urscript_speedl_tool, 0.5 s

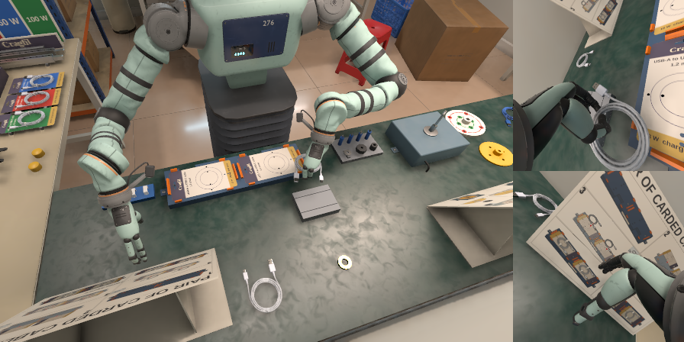R -261 615 245, 0 100 0, 29 0 -96, 81, tips 13 -10 103, 18 89 104, 3 90 105. L 166 651 469, 4 100 8, 32 -9 94, 2, tips 15 -27 90, 16 -46 91, 5 -38 53. Base. Camera 723, 2 81 59, 100 -2 0

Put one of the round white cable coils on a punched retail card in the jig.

speedl(in_tool([0.000, 0.000, 0.000, 0.00, 0.00, 0.00]), a=5) # right
rq_move(0) # right
set_thumb([0.000, 0.000, 0.000]) # right
set_index([0.000, 0.000, 0.000]) # right
set_middle([0.000, 0.000, 0.000]) # right
speedl(in_tool([0.087, 0.017, -0.001, -0.02, -0.06, 0.69]), a=5) # left
rq_move(255) # left
set_thumb([-0.003, 0.000, 0.001]) # left
set_index([0.000, 0.000, 0.000]) # left
set_middle([0.000, 0.000, 0.000]) # left
set_base([0.000, 0.000, 0.000])
